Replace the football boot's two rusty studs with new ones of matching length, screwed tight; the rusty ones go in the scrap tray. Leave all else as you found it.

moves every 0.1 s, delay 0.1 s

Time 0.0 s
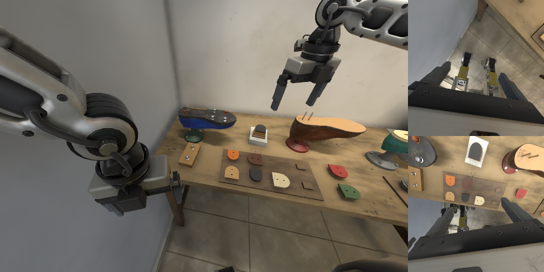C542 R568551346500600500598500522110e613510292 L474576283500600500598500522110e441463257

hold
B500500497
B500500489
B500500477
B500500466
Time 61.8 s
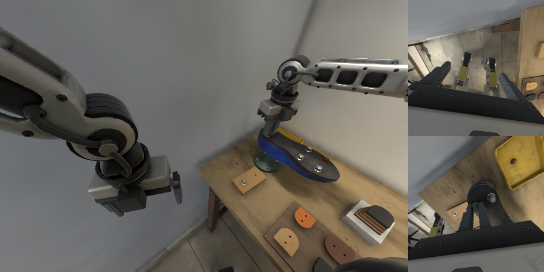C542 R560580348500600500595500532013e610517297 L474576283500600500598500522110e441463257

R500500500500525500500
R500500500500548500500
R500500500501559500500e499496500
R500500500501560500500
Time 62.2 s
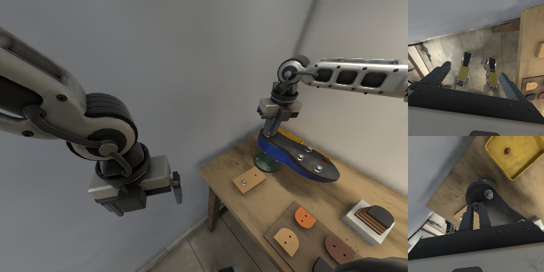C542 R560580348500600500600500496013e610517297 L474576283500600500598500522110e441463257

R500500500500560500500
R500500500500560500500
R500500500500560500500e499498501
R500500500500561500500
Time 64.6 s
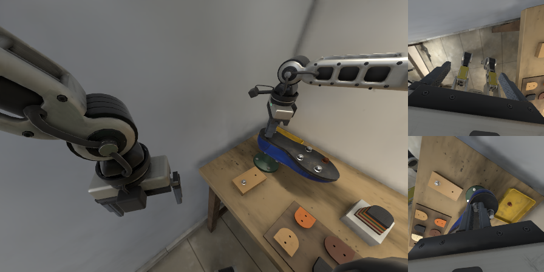C542 R560581348500600500520500598013e609512297 L474576283500600500598500522110e441463257

R500500500500500500511
hold
hold
hold
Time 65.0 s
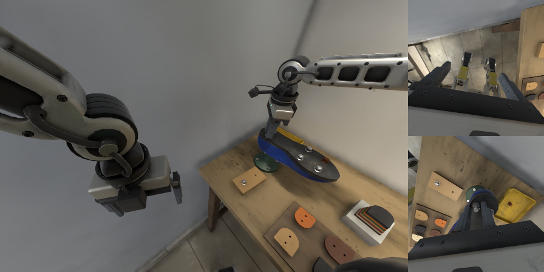C542 R560581348500600500521500598024e609512297 L474576283500600500598500522110e441463257

R500500500500496500500
R500500500500475500500
R500500500500453500500e500500500
R500500500500442500500
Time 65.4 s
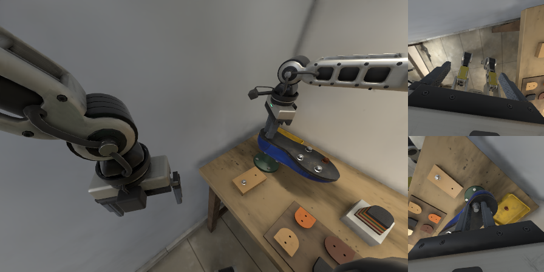C542 R560581348500600500496500600024e609513297 L474576283500600500598500522110e441463257

R500500500500440500500
R500500500500440500500
R500500500500439500500e500500500
R500500500500439500500
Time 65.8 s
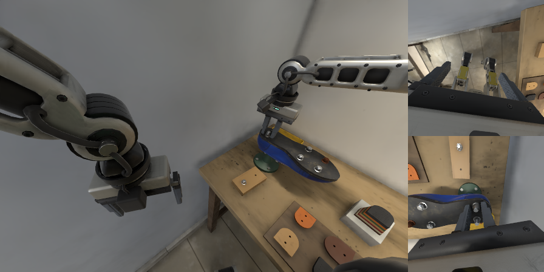C542 R560581348500600500420500560024e610514297 L474576283500600500598500522110e441463257

R500500500500440500500
R501500500499440500500
R500500500500440500500
R500500500500440500500e500500500
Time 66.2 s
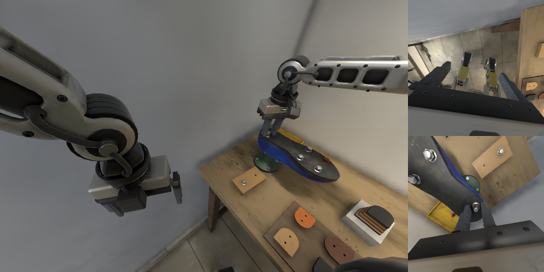C542 R560580348500600500403500475024e610514297 L474576283500600500598500522110e441463257

R500500500500439500500
R500500500500439500500
R500500500499440500500
R500500500499440500500e500500500
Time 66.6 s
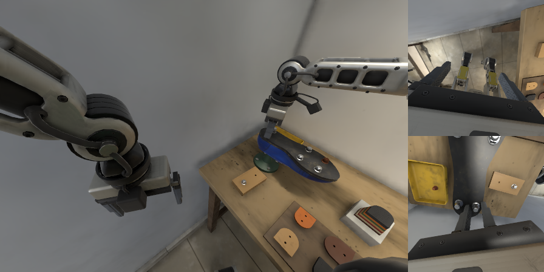C542 R560581348500600500459500409024e610515297 L474576283500600500598500522110e441463257

R500500500500440501500
R500500500500439501500
R500500500500439500500
R500500500500440500500e499500501
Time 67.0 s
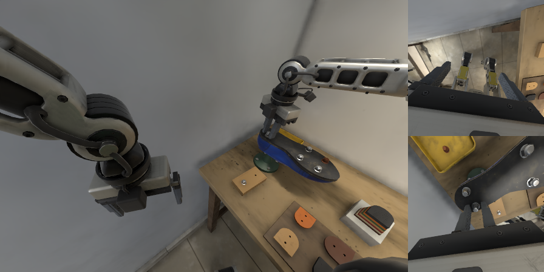C542 R560581348500600500545500411024e610516297 L474576283500600500598500522110e441463258

R500500500500440500500
R500500500500440500500
R500500500500441500500
R500500500500446500500e499500501
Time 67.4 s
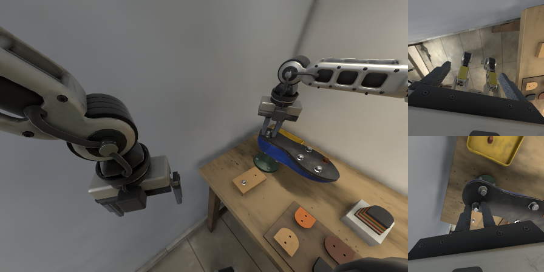C542 R560581348500600500598500479024e610517297 L474576283500600500598500522110e441463257

R500500500500455500476
R500500500500474500500
R500500500500491500500
hold
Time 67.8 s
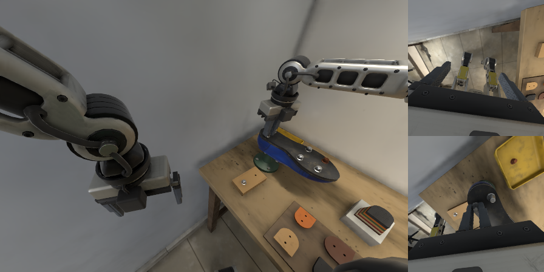C542 R560580348500600500595500531013e610517297 L474576283500600500598500522110e441463257

R500500500500504500500
R500500500500525500500
R500500500500547500500e499496500
R500500500500558500500
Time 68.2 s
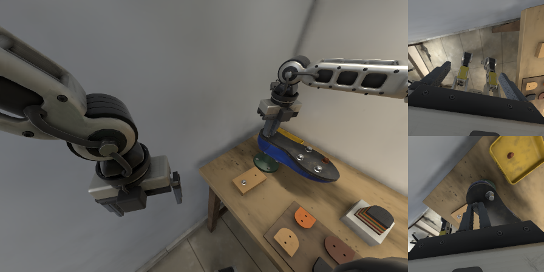C542 R560580348500600500600500507013e610517297 L474576283500600500598500522110e441463257

R500500500500560500500
R500500500500561500500
R500500500500561500500e499496500
R500500500500560500500
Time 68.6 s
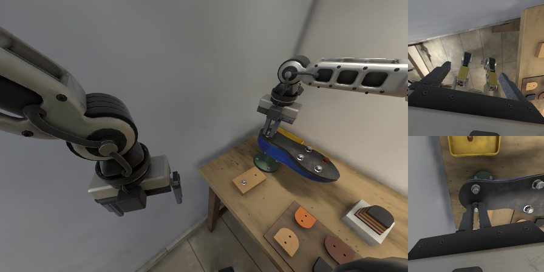C542 R560580348500600500568500427013e610517297 L474576283500600500598500522110e441463257

R500500500500560500500
R500500500500561500500
R500500500500561500500
R500500500500560500500e499496500
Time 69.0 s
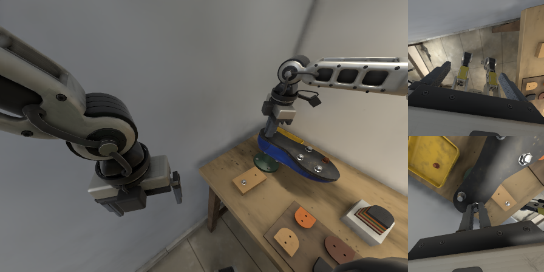C542 R560580348500600500486500401013e610516297 L474576283500600500598500522110e441463257

R500500500500560500500
R500500500500561500500
R500500499500561500500
R500500499500560499500e499496500
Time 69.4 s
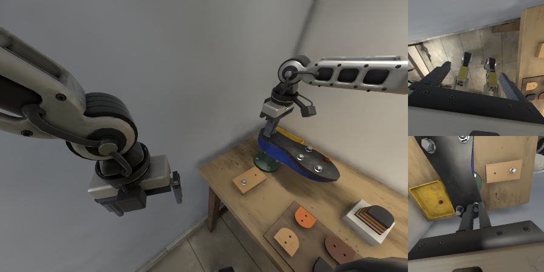C542 R560580348500600500414500449013e610515297 L474576283500600500598500522110e441463257

R500500500500560500500
R500500500500560500500
R500500500500561500500
R500500500500561500500e499495500
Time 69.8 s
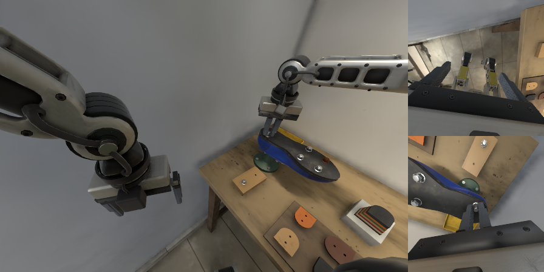C542 R560580348500600500406500534013e610514297 L474576283500600500598500522110e441463257

R500500500500560500500
R500500500500560500500
R500500500500559500500
R500500500500553500500e498497501
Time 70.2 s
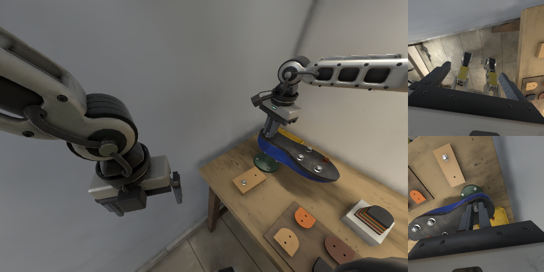C542 R560581348500600500468500595013e609513297 L474576283500600500598500522110e441463257

R500500500500544500500
R500500500500527500500
hold
hold
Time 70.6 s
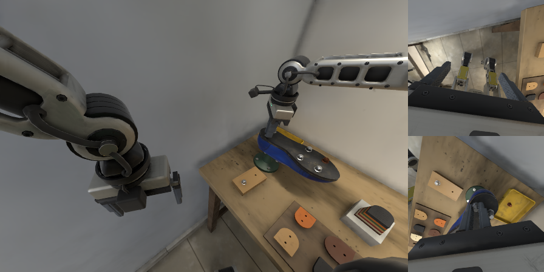C542 R560581348500600500520500598013e609512297 L474576283500600500598500522110e441463257

hold
R500500500500500500511
hold
hold
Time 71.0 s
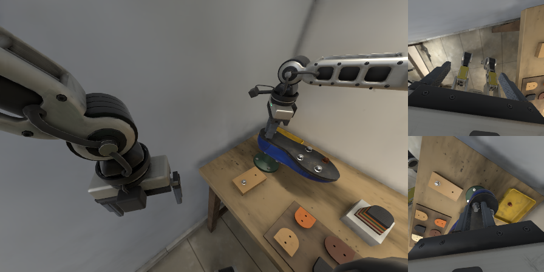C542 R560581348500600500521500598024e609512297 L474576283500600500598500522110e441463257

hold
R500500500500486500500
R500500500500463500500
R500500500500446500500e500500500
R500500500500441500500
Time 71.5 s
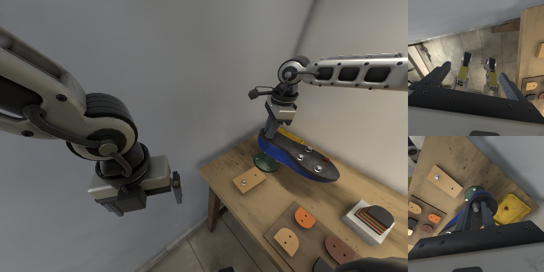C542 R560581348500600500496500600024e609513297 L474576283500600500598500522110e441463257

R500500500500440500500
R500500500500439500500
R500500500500439500500
R500500500500440500500e500500500
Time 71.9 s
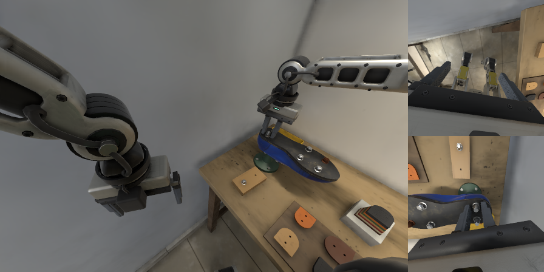C542 R560581348500600500420500560024e609514297 L474576283500600500598500522110e441463257

R500500500500440500500
R500500500500440500500
R500500500500440500500
R500500500500439500500e500500500
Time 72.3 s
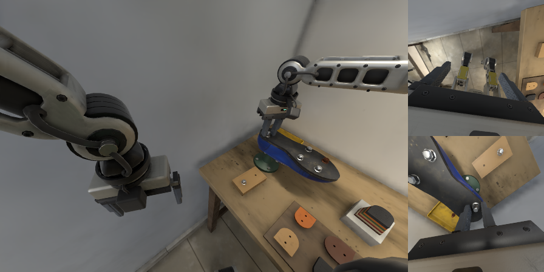C542 R560581348500600500403500475024e610514297 L474576283500600500598500522110e441463257

R500500500500439500500
R500500500499440500500
R500500500499440500500
R500500500500440500500e500501500
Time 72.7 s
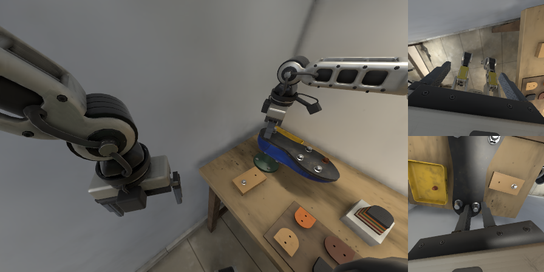C542 R560581348500600500459500409024e610515297 L474576283500600500598500522110e441463257

R500500500500440501500
R500500500500439501500
R500500500500439500500e500500500
R500500500500440500500
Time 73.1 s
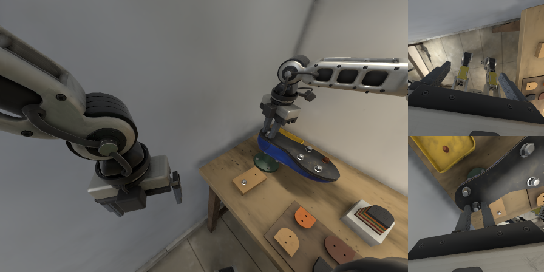C542 R560580348500600500545500411024e610516297 L474576283500600500598500522110e441463257

R500500500500440500500
R501500500500440500500
R500500500500443500500e500500500
R500500500500450500500
